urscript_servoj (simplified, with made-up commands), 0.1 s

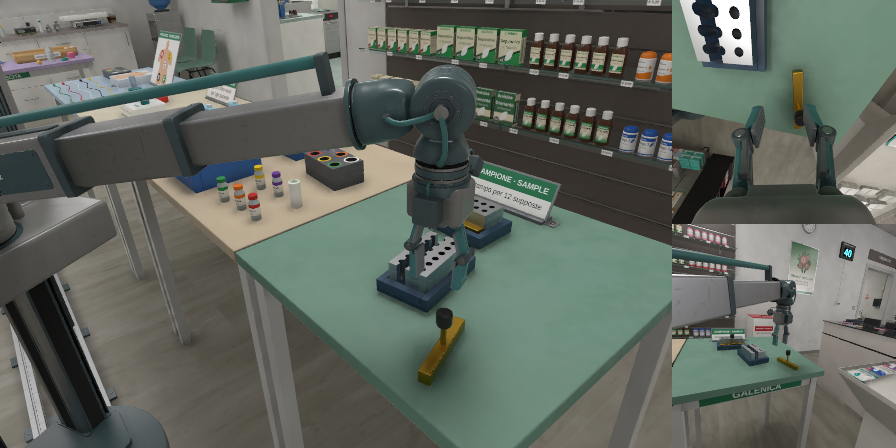R joints -9 99 178 203 0 -99 110, 871 138 971, 0 1 -100, 98 -18 0, 48. Torso joints 583. Base. Camera 991 -391 1340, -40 78 -48, 91 41 -7
servoj([-0.1650, 1.7204, 0.178, 0.203, 0.0071, -1.7218, 1.9217])
rq_move(128)
set_torso([0.583])
set_base([0.000, 0.000, 0.0000])

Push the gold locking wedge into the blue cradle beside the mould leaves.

servoj([-0.1229, 1.7160, 0.185, 0.209, -0.0056, -1.7160, 1.8429])
set_base([0.000, 0.000, -0.0001])
